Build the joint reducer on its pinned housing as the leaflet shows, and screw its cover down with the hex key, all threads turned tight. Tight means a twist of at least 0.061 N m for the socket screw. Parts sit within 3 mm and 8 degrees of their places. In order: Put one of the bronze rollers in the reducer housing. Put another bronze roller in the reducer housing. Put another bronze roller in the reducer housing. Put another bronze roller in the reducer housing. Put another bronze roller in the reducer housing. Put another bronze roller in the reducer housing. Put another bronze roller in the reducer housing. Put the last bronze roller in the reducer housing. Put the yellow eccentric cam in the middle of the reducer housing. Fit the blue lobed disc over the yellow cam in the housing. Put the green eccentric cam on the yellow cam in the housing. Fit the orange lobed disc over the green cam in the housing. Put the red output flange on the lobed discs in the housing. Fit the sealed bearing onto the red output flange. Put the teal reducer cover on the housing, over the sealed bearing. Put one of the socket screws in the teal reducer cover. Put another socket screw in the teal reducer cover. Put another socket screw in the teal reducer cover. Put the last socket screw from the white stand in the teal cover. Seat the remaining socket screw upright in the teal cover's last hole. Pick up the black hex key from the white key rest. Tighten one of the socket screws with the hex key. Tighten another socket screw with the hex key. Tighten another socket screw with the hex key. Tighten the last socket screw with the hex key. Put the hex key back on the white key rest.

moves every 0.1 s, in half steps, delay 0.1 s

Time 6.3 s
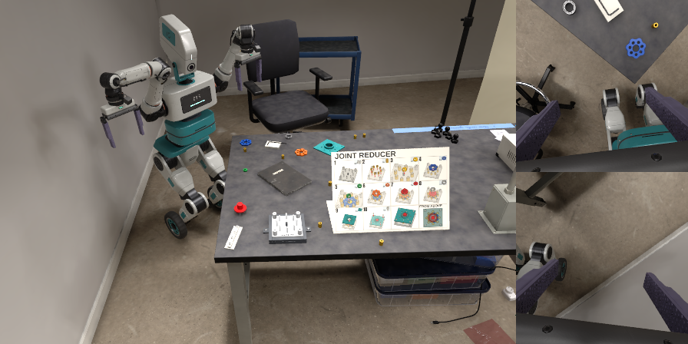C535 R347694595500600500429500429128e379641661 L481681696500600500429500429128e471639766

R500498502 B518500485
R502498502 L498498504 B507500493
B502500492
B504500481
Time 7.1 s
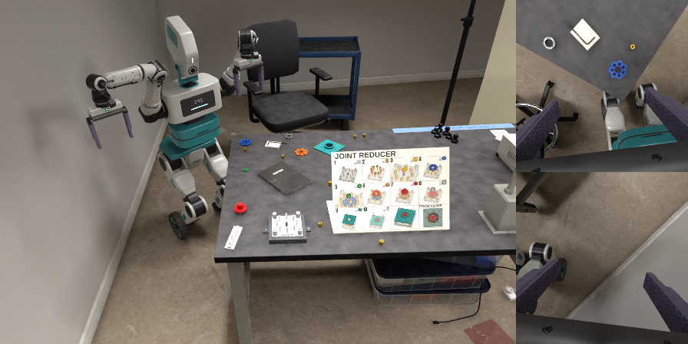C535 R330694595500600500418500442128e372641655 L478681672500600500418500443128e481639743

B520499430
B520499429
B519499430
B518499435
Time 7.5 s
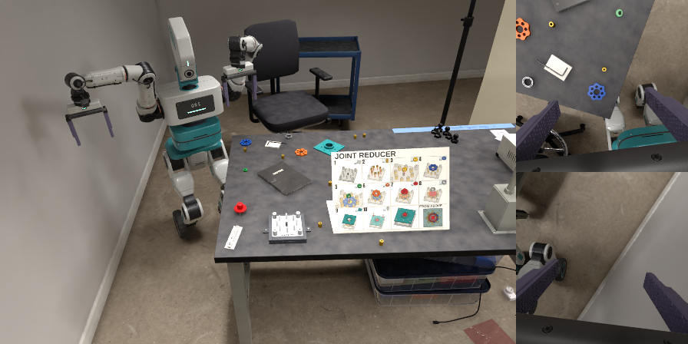C535 R305694603500600500408500462128e360641652 L467681646500600500408500462128e485639714

B516499442
B514499452
B510500463
B506500477
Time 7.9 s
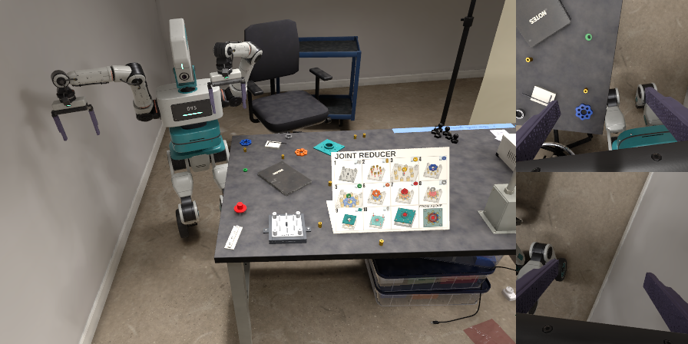C535 R289694612500600500403500476128e351641652 L455681629500600500403500476128e484639694

R502498500 L502500502 B503500491
R502498498 L502500502
R502500498
hold
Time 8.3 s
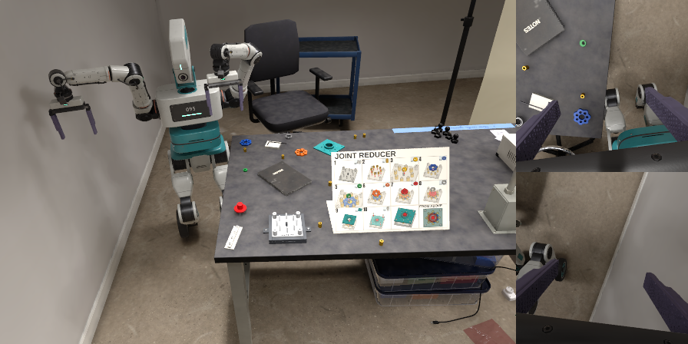C535 R288694612500600500403500478128e350641652 L454681628500600500402500478128e484639692

hold
hold
hold
L516506505500498500460e520508503
L537514509498496500460e545518507
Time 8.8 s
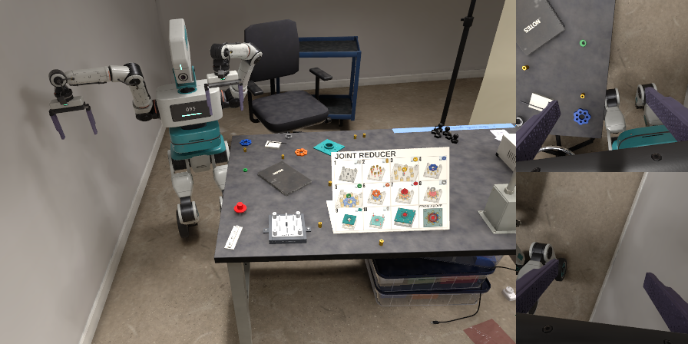C535 R288694612500600500403500478128e350641652 L455681628500600500403500478128e485639692

L567522515496494498460e571532517
L592530520494492498500
L606536525494490498460e587546540
L610538526494488498460e581554544
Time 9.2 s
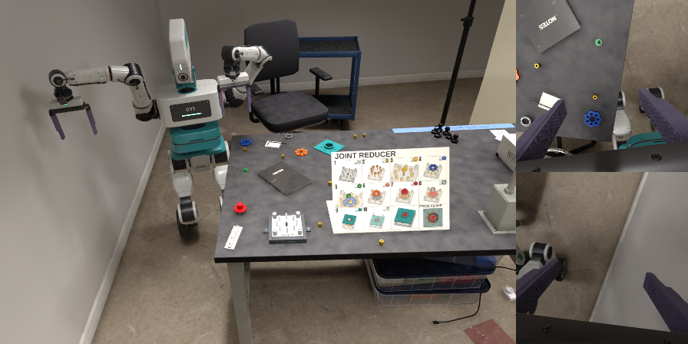C535 R288694612500600500403500478128e350641652 L471687632501600496404500473087e503648699

L614540526494488496460e572552551
L614540528494488496471e562552554
L612538528494490496500e559564546
L614538526494490496500e555570540
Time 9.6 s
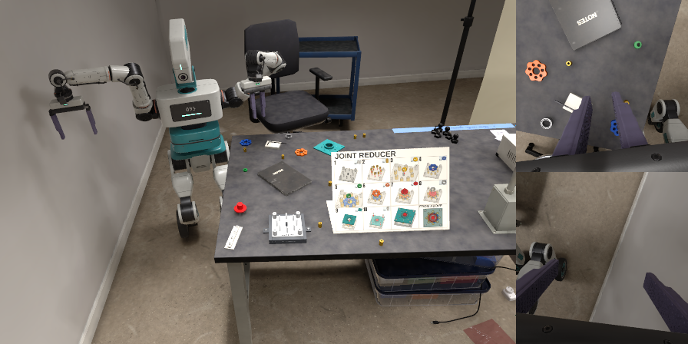C535 R288694612500600500403500478128e350641652 L496696638503600491407499464030e518661711

L616540526496488496500e545564541
L614538528496488496500e539566537
L614538528494488494500e533568536
L616540526494488494500
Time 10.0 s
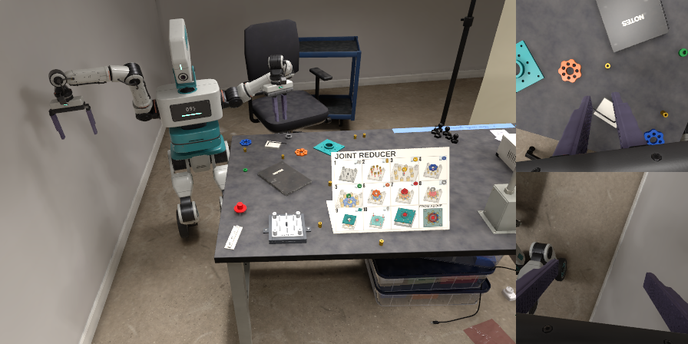C535 R288694612500600500403500478128e350641652 L522705644506599486410499456030e527676719

L614538526494488494500
L614538528496488494500
L616538528496490494500
L616538526494490494500
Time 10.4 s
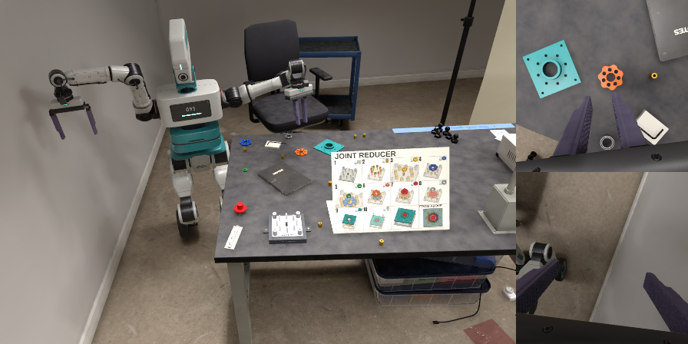C535 R288694612500600500403500478128e350641652 L547714650510598483414499448030e531688726

L616536526494488494500
L616538528494488494500
L618538526493488492500
L618538526495488492500
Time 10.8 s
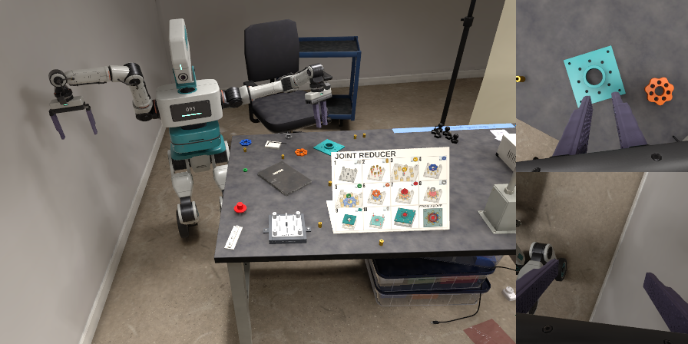C535 R288694612500600500403500478128e350641652 L573723657514597479419499441030e531695728

L616536526495488492500
L616534526493488492500
L612532524493488492500
L602530521495490492500
